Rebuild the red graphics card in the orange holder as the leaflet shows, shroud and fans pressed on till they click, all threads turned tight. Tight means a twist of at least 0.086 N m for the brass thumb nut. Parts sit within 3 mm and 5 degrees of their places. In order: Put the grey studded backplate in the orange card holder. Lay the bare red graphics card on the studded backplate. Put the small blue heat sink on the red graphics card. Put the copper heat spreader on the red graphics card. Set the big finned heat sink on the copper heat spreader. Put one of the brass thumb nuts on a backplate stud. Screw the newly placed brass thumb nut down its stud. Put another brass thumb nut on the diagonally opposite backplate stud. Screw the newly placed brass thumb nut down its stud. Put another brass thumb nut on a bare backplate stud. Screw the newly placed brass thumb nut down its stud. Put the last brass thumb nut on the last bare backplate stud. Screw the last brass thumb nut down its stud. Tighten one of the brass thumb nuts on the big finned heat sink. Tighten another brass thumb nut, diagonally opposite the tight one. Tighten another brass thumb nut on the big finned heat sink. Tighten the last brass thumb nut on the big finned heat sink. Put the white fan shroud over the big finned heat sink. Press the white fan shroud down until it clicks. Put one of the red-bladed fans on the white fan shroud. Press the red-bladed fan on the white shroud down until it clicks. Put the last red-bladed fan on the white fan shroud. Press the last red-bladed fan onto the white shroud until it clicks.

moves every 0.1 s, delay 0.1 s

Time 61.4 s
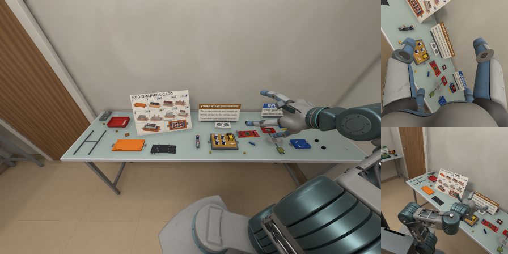C542 R579578353485555582591476532161t500407658i593500658m500593658r407500658e544554260 E471542

hold
R500497500
R500490500e500491500
R500482500e500482500
R500476500e500477500
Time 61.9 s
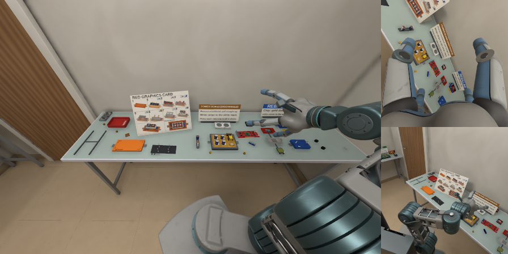C542 R579577353485555582591476532161t500407658i593500658m500593658r407500658e545555260 E471542

R500475500e501478500
R500477500e501479500
R500483500e498480500
R500491500e497486499
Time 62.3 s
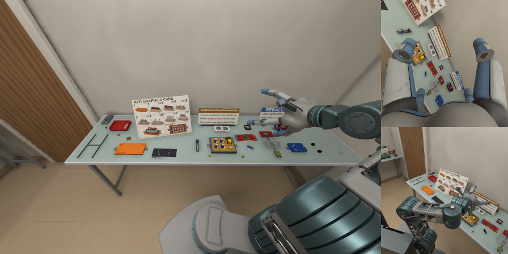C542 R579577353485555582591476532161t500407658i593500658m500593658r407500658e545555260 E471542

hold
hold
hold
hold
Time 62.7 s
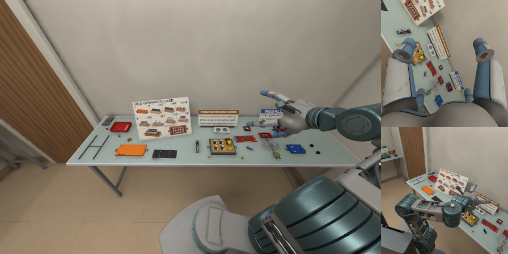C542 R579578353485555582591476532161t500407658i593500658m500593658r407500658e544554260 E471542

hold
B503500504
B509500512
B517500522
R498501502 B524501532
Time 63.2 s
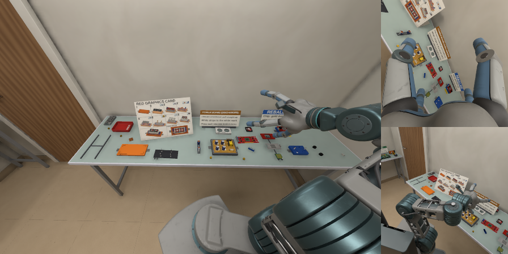C542 R579578353485554583591476532161t500407658i593500658m500593658r407500658e545554259 E471542

B531501541
B537502548
R499500502 B543502555
B548503561
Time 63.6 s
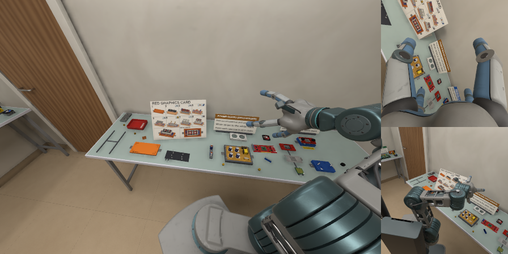C542 R579578353485555583591476532161t500407658i593500658m500593658r407500658e545554257 E471542

B552503566
B556504571
R499499500 B559504575
B561505578
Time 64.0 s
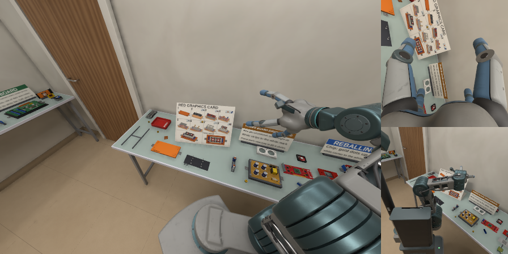C542 R579578353485555582591476532161t500407658i593500658m500593658r407500658e545554256 E471542

B563505579
B563505579
B563505578
B561505578
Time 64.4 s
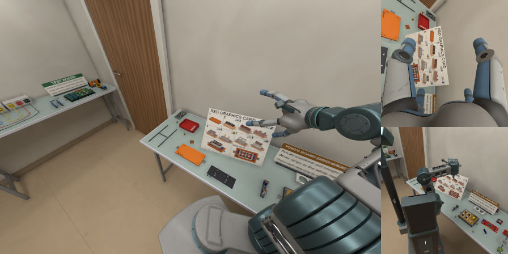C542 R579578353485555582591476533161t500407658i593500658m500593658r407500658e546554256 E471542

B559505574
B556504570
B553504565
B548503560
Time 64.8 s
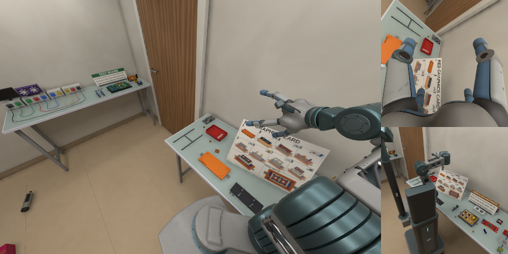C542 R579578353485555582591476532161t500407658i593500658m500593658r407500658e546554256 E471542

R500500499 B543503554
B537502546
B531502539
B524502530
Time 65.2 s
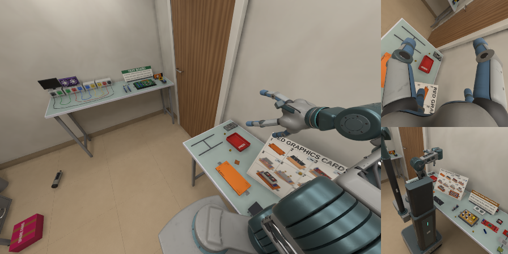C542 R579578353485555582591476532161t500407658i593500658m500593658r407500658e545554258 E471542

B517501521
B510501511
R502500498
hold
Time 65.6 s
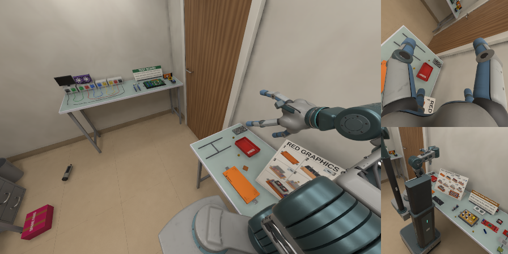C542 R579578353485555582591476532161t500407658i593500658m500593658r407500658e544554259 E471542

hold
hold
B500500500
E490502
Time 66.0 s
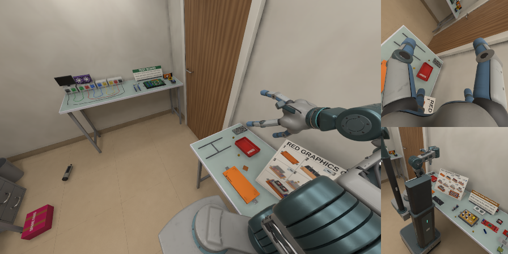C542 R579578353485555582591476532161t500407658i593500658m500593658r407500658e544554260 E471542

E466505
R500500500 E433511
E400516
E375520
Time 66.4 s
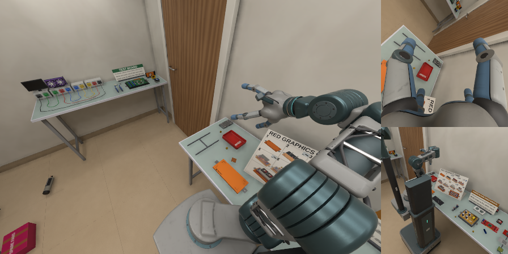C544 R557578365471555579585476548161t500407658i593500658m500593658r407500658e539554267 E461544

E361522
E361522
E373520
E398517
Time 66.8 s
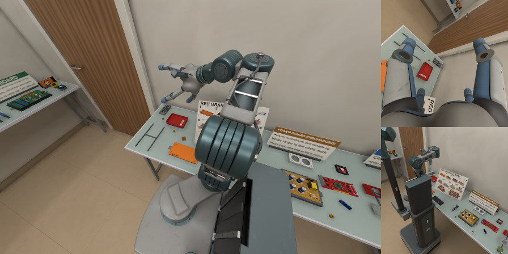C549 R472576376433555550544476586161t500407658i593500658m500593658r407500658e511552284 E427549

E432511
hold
hold
hold
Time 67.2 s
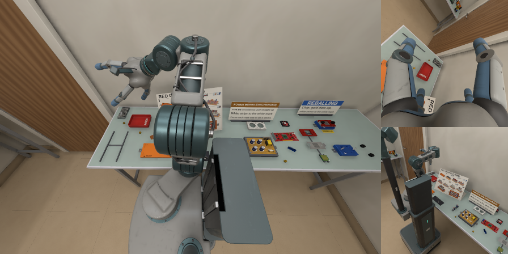C552 R431575363421555528517476595161t500407658i593500658m500593658r407500658e495551286 E411552

hold
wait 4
R501501501
R502502503501501499500
R503504505502501498500
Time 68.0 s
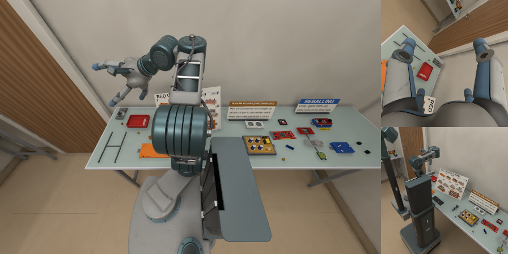C552 R430575362421555528516476596161t500407658i593500658m500593658r407500658e494551286 E410552

R503505507502501497500e492501502
R505507510502502496500e489501503
R506508511503502495500e489501503
R507509511503502494500e488501502
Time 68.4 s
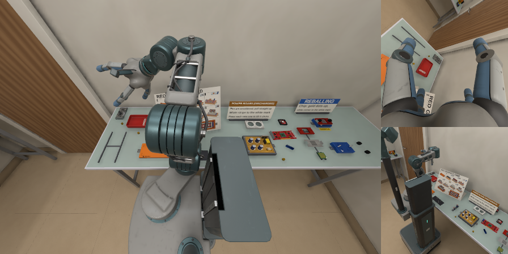C552 R432578366424557531517472594161t500407658i593500658m500593658r407500658e492551287 E410552

R508510512503502494500e486501502
R508512514503503493500e484502502
R510514514504503492500e482502502
R511515513504502491500e479503502
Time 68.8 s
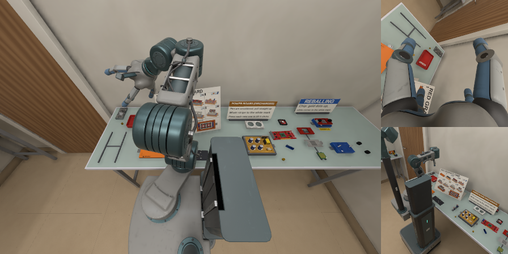C552 R435582371431563536517466592161t500407658i593500658m500593658r407500658e486551288 E410552

R511515511503502490500e477503503
R511516510503503490500e475503502
R511517509503503489500e472503501
R511518507502502489500e470503502
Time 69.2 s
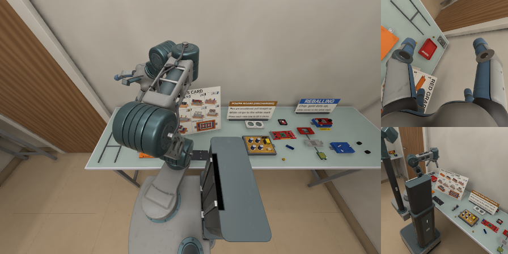C552 R441589376441569541515459590161t500407658i593500658m500593658r407500658e477553289 E410552

R511518505501502488500e469503502
R510518502500502488500e467504501
R509518499500502489500e465504502
R509518499499504491500e465503502
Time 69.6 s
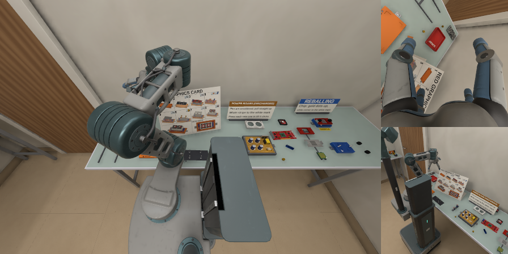C552 R445597378454577544510455589161t500407658i593500658m500593658r407500658e464554290 E410552

R510516501497507493500e466502504
R510514505496511496500e467500506
R511512509496517500500e469498508
R514511512495523504500e472497509
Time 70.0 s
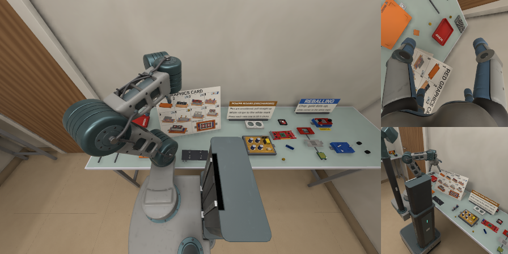C552 R450604379465582545517458589161t500407658i593500658m500593658r407500658e450555291 E410552

R518509513496527506500e475495509
R522509512496529508500e478495509
R525510508497530508500e480495507
R527511503497530508500e482496505
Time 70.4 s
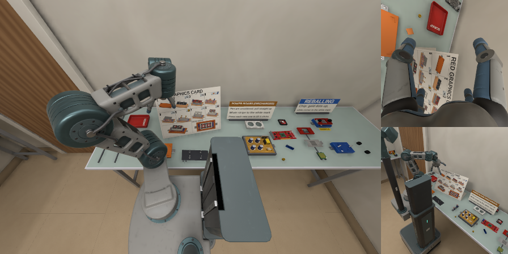C552 R458608384475582551553467578161t500407658i593500658m500593658r407500658e440553296 E410552

R529511498497529507500e484495503
R530513492497529507500e486496501
R530513488497528506500e487497499
R529514484497526506500e489497497
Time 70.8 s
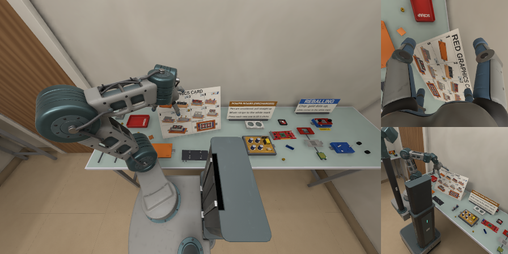C552 R470614383488583555584478550161t500407658i593500658m500593658r407500658e434551298 E410552

R528514481498525505500e491497496
R527514478498524505500e493498495
R526513476497522504500e494498494
R524512475497520503500e496498494
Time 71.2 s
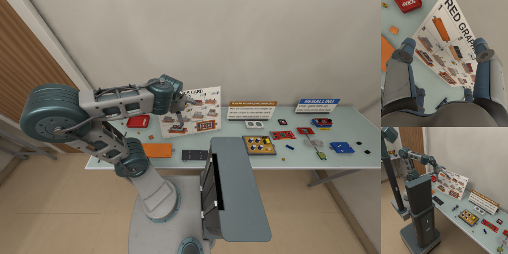C552 R482619374501584555597487519161t500407658i593500658m500593658r407500658e430550297 E410552

R522512475498518503500e496498493
R519511475498516503500e497499493
R517510477498515502500e498500493
R515508480498513502500e498500494
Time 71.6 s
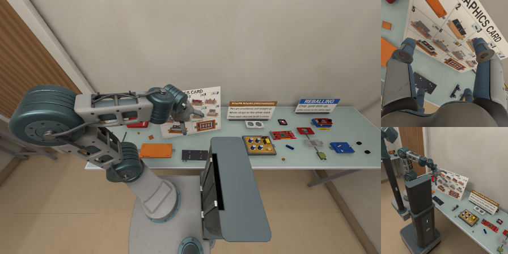C552 R491624364510586551600492494161t500407658i593500658m500593658r407500658e429549294 E410552

R512508482498510501500e499499495
R510506485499508501500e499499496
R506504489499506501500e499500496
R504503492499504501500e499500497
